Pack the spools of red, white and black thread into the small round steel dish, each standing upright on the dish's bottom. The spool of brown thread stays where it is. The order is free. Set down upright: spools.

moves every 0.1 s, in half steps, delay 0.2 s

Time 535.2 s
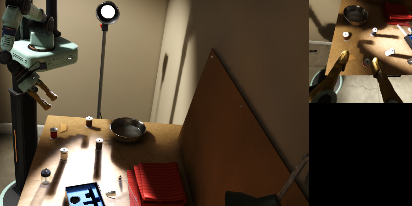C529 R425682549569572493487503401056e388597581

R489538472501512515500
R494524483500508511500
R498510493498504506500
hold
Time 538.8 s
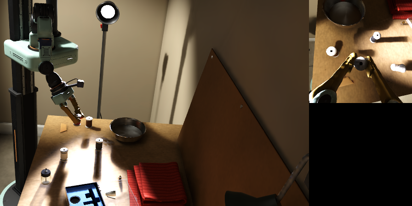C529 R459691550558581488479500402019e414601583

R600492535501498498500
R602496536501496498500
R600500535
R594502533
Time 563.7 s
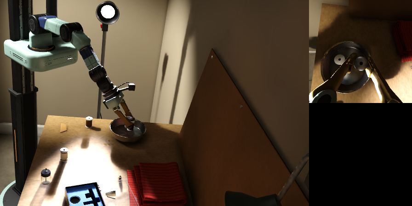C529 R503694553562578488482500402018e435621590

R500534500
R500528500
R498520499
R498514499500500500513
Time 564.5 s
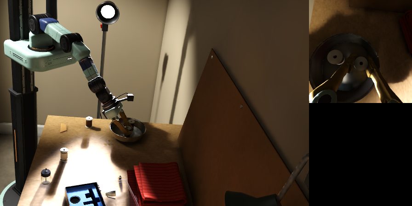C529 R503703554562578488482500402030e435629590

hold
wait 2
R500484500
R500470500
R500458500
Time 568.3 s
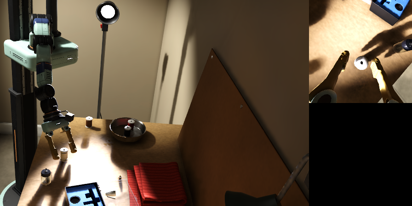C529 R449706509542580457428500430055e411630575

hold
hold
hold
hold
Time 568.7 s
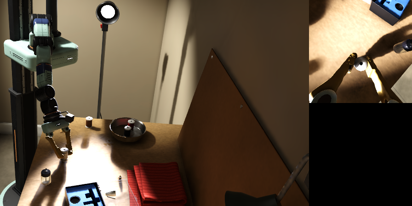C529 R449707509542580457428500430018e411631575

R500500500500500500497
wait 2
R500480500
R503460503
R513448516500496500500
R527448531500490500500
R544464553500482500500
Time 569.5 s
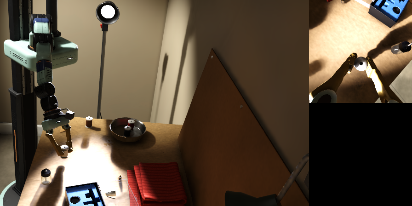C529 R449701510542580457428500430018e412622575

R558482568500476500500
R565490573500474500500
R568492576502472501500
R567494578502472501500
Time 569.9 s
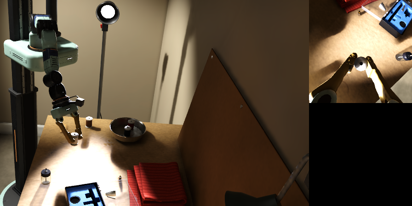C529 R459694522547580463439500421018e417612579

R567494578501472498500
R565492577501474498500
R566492576501474498500
R564494575503474499500
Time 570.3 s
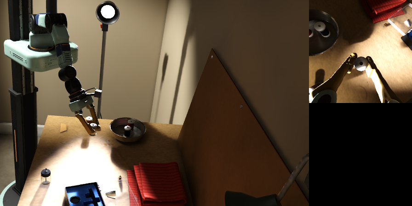C529 R474692538553580473455499411018e424607585

R560494569502474501500
R552494562500478500500
R544496553501482498500
R536496541501484498500
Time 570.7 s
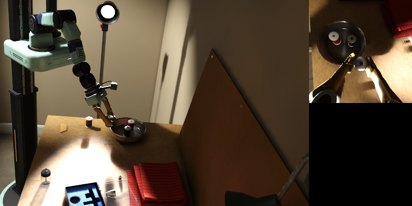C529 R487691554557580483472499404018e430606590

R527496531503488499500
R515498518
R505500504500498500500
hold
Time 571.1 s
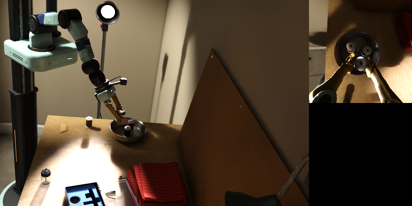C529 R494690562559580489481500402018e433606593

R498500499
R498500499501500498500
R500500500
hold
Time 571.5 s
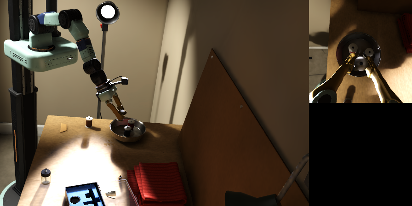C529 R494690562559580489482500402018e433606593

R500502500
R500516500
R500532500
R500538500
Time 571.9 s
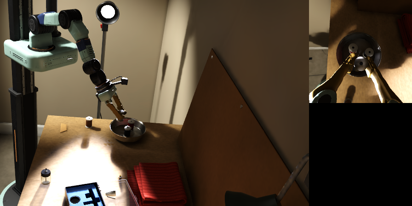C529 R494691562559580489482500402018e433608592

R500538500
R500534500
R500528500
R498520499
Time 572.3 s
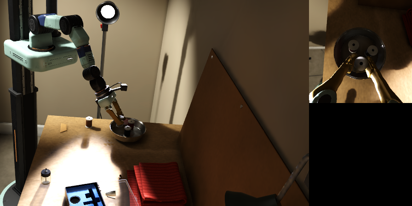C529 R494699562559580489482500402018e435614591

R500512500500500500514
R500506500
hold
hold
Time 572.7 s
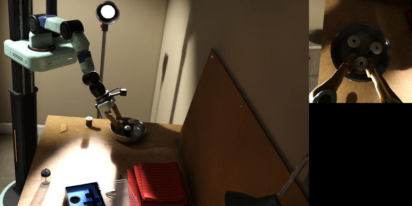C529 R494703562559580489482500402018e435617591

hold
hold
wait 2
R500486500
R500470500
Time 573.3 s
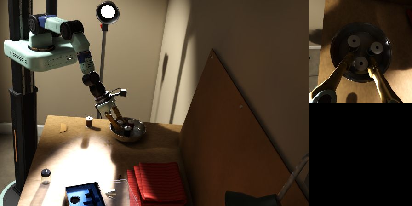C529 R494703562559580489482500402032e435617591

R498458499
R498450499
R496442500
R490436503
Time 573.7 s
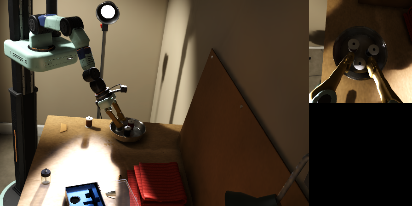C529 R494696562559580489482500402032e434610592

R479434505
R469436508500498500538
R465444508
R466452506
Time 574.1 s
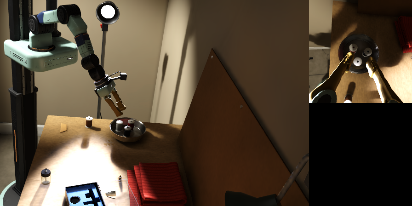C529 R491682563559580489482500402032e429597595

R471462504
R479472505
R488486504
hold
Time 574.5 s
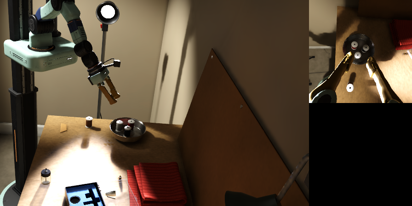C529 R484672564559580489482500402049e423589598

hold
hold
hold
hold
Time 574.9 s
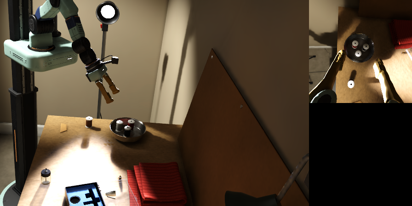C529 R483671564559580489482500402070e423589598

hold
hold
hold
hold
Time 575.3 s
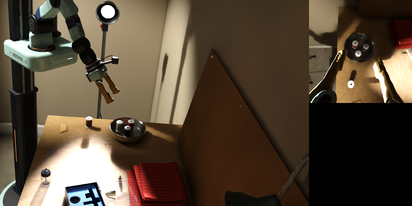C529 R483671564559580489483500402070e423589598

hold
hold
hold
hold
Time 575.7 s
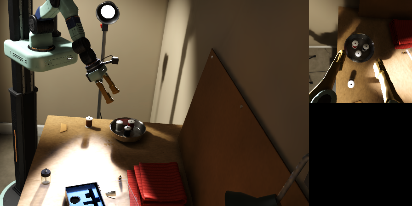C529 R483671564559580489483500402070e423589598

done
